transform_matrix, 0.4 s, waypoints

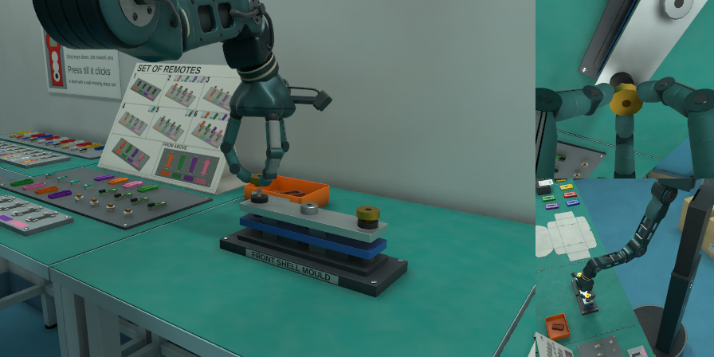R 320 379 115, -5 -8 -100, -69 -72 9, 23, tips 0 -19 149, 18 11 150, -16 9 149. Base. Camera 250 -390 313, 10 96 -25, 99 -11 0
matrix: 0.723 -0.688 -0.053 0.320 -0.690 -0.719 -0.081 0.379 0.018 0.095 -0.995 0.115; gripper: 0.023; thumb: 0.000 -0.019 0.149; index: 0.018 0.011 0.150; middle: -0.016 0.009 0.149
base: 0.000 0.000 0.000

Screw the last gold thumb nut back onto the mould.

matrix: 0.723 -0.688 -0.061 0.318 -0.691 -0.719 -0.080 0.379 0.011 0.099 -0.995 0.109; gripper: 0.027; thumb: 0.000 0.012 0.129; index: -0.024 -0.012 0.111; middle: 0.024 -0.011 0.114
